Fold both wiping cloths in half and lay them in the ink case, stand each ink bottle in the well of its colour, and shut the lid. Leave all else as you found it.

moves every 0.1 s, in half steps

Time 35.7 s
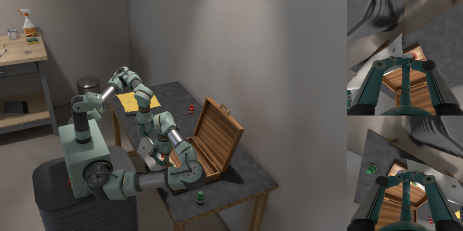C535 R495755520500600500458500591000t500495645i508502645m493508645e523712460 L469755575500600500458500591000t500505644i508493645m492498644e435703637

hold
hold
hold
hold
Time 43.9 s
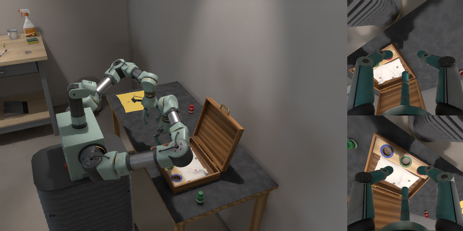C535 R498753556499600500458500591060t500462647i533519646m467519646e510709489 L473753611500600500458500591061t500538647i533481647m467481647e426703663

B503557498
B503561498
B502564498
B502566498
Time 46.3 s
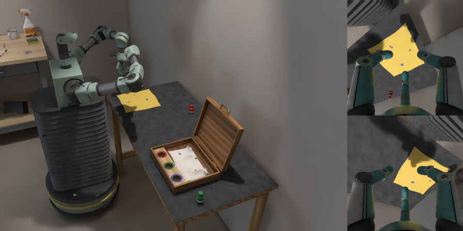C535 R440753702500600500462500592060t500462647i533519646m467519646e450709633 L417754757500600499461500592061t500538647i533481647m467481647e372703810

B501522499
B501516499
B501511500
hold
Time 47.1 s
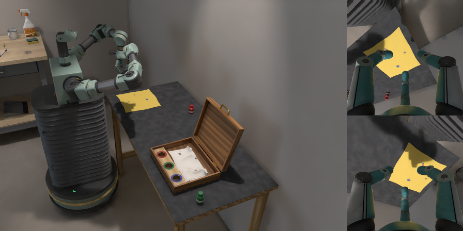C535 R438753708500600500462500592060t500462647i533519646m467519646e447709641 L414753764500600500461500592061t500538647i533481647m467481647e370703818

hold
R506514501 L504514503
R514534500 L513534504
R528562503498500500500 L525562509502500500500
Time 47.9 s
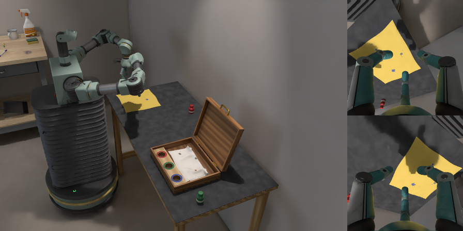C535 R447772710500600499461501592060t500462647i533519646m467519646e450721641 L422772767499600501461499592061t500538647i533481647m467481647e375714818

R548608506498500498500 L542606516
R542602505 L536600515502500498500
R532592504498500498500 L528592511502500498500
R520576502 L517578507
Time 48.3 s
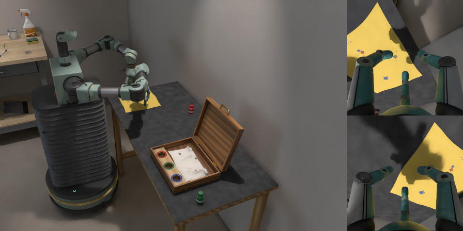C535 R455791711501600498461502592060t500462647i533519646m467519646e451732642 L429791770499600502461498592061t500538647i533481647m467481647e379725817

R508564499 L508564503
R502548498 L500548500
R498538500 L498536500
R498522500 L498522500
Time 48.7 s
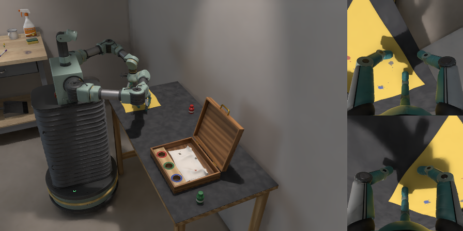C535 R456801711501600497461503592060t500462647i533519646m467519646e451738643 L431801770499600502461498592061t500538647i533481647m467481647e380732817

hold
hold
Li499500500
L498502500
Ri500500501m501501501 Lm501499500
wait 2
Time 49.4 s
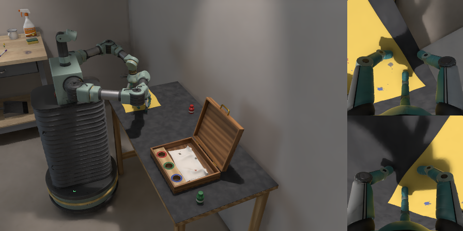C535 R456802711501600498461502592060t500462647i533519647m467518647e451739643 L431802770499600502460498592061t500538647i534481646m467482646e380733817

R498502500t500509500i493496500m507497500 L498502498t500492500i493504500m508503500
R498502502t500513500i490494500m511494500 Lt500488500i490506500m510505500
R495502503t500513500i489494500m511494500 L499502496t500488500i489505500m511505500
Rt500513500i500501500m512494500 L501502496t500488500i500499500m511506500
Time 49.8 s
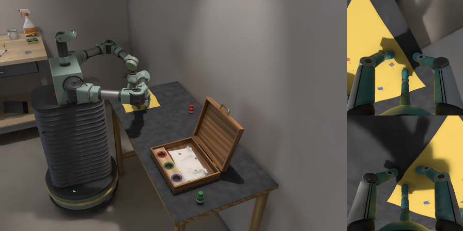C535 R455802712501600498461502592042t500475647i530516648m475514647e451739643 L430802769499600501461498592044t500526647i530484647m475486647e381733817

R500502502t500506499m511494499 L503502496t500489500m511506500
R502504502t500506499i502503499m506497499 Lt500497499i491503498m505503498
R497504504i493498498m505496497 L499502496t500488494i476512492m517510491
R494502501t500512494i479490493m516490491 L497502495t500498500i493503500m500500499
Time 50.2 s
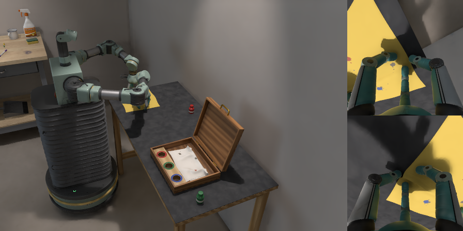C535 R456802713501600498461502592032t500483646i531516646m482510646e451739644 L431803769499600502460498592018t500515644i519489644m487493643e381733816

R494502501t500501500i493498500m500499500 L499500496t500495499i495502498m505503498
R495500503t500504499i494498499m505497498 L501498494t500487494i487507493m516509492
Rt500513494i486492493m515491491 Lt500502502i500500503m499500503
R495496505t500526484i473485482m530483477 L499496494t500506503i499500503m494497504
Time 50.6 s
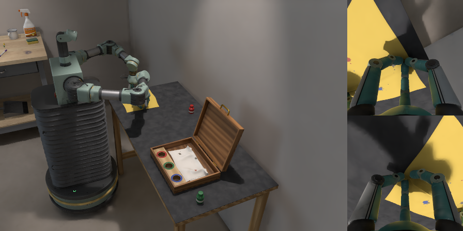C535 R455803713501600497461503592006t500492642i514508641m493505641e451739644 L432803768499600502460498592008t500511644i514492643m492495643e382733815

Ri474485482 L499496496t500496499i495503499m504503498
R495496505t500517490i486493492m522486484 L499498496t500505502i500500502m496498502
R495498503t500513493i493498498m518488489 L501498494m496498502
R495500503t500510495i497501500m515490491 Lm493496504
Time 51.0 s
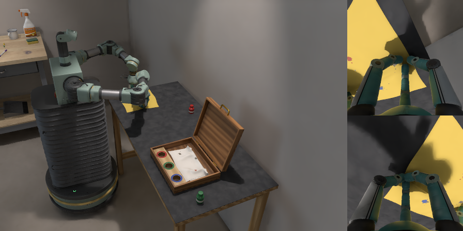C535 R455802714501600497461503592000t500494643i508501638m493506642e451739645 L432802767499600502460498592013t500514645i513493645m488493645e382733815

Rt500508497i499503502m512491494 Lt500505502
Rt500505498i502505503m508493496 Lt500503501i502498501
R498498500t500503499i505506504m505495498 L498500498i502498502m497498502
Rt500502500i506506504m503496499 Lt500499500i503497502m497497502
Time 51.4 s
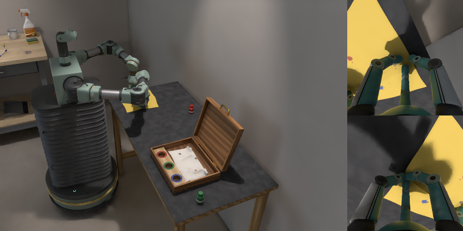C535 R455803714501600497461503592003t500494644i511506641m493506644e451739646 L432802767499600502460498592016t500518647i513493646m487493646e383733815

Rt500501501i507505504m501497500 Lt500499500
Rt500500501i506504503m500498500 Lm496497502
Rm500498500 Li504497502
Ri503502501 Li504496502m496496502
Ri503502501m499499500
Rt500510495i490495500m510493494 Lm495496503
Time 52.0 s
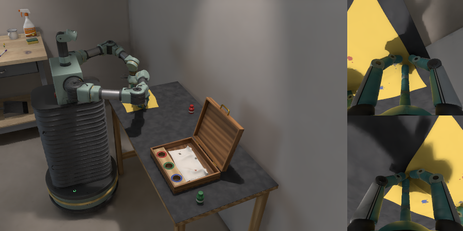C535 R455802714501600497461503592009t500493646i518510645m492506645e451739646 L432802767499600502460498592016t500517647i513493646m487492646e383733815

Ri488493497 Li505496503
Rt500509495i488493497
Ri486492494m509492494 Li505496502m495496502
Ri488493494 Lm495496502
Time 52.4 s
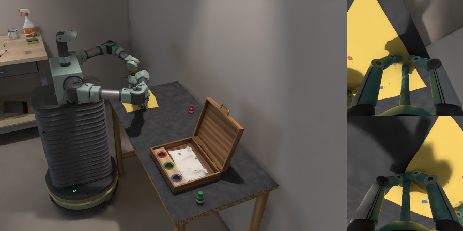C535 R455802714501600497461503592001t500495645i509504644m493506645e451739646 L432802767499600502460498592018t500517647i515492647m486492647e383733815

Ri488494494
Lm495496502
hold
hold
Lm495496502
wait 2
L498492500t500507500i511493502m489493502
L498486500t500515500i520487501m479487501
L497484506502502500500t500520500i527484499m473484499
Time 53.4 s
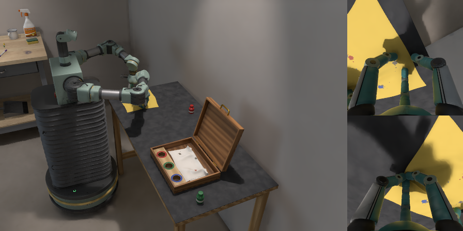C535 R455802714501600497461503592001t500495645i509504644m493506645e451739646 L432801767499600502461498592045t500527647i527483648m472483648e383732815

L496484509i513493499m486493499
L496488513i503499499m498500499
L495492515500502500500i496503500m505503500
hold
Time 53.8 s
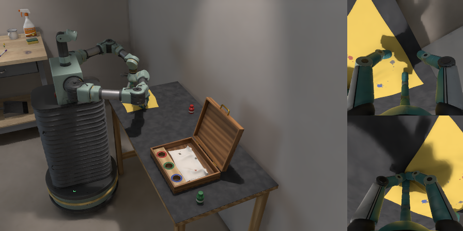C535 R455802714501600497461503592001t500495645i509504644m493506645e451739646 L432799770499600503462497592063t500538647i535480647m466480647e382731816

hold
Lm501501500
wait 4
L498506500
L498512500
